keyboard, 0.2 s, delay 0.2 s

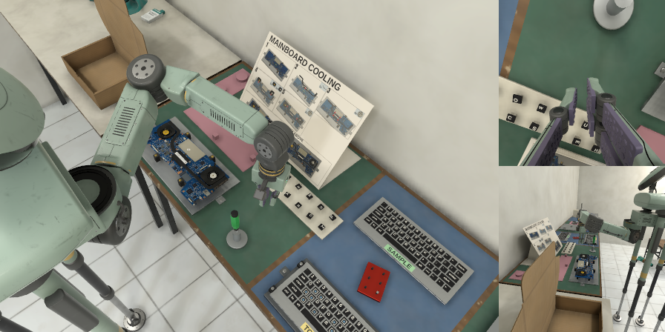R 50 889 538, -1 100 0, -91 -1 41, 12. Base. Camera 974, 0 81 59, 100 0 0

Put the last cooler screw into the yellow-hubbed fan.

> d42 s33
